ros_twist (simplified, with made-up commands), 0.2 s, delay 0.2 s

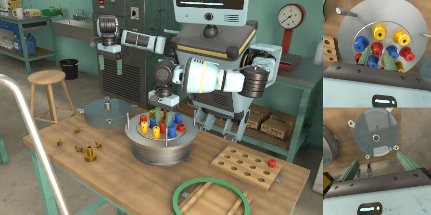R 443 -338 1096, 0 0 -100, 0 -100 0, 110. L 550 64 993, 0 -1 -100, 2 -100 1, 37. Base. Camera 1315 649 1522, -71 -55 -43, -62 79 1

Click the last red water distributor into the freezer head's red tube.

right_twist: {linear: {x: 0.000, y: 0.000, z: 0.000}, angular: {x: 0.00, y: 0.00, z: 0.00}}
right_gripper: {position: 0.110}
left_twist: {linear: {x: 0.001, y: 0.008, z: 0.102}, angular: {x: 0.00, y: 0.00, z: 0.00}}
left_gripper: {position: 0.037}
cmd_vel: {linear: {x: 0.000, y: 0.000}, angular: {z: 0.00}}
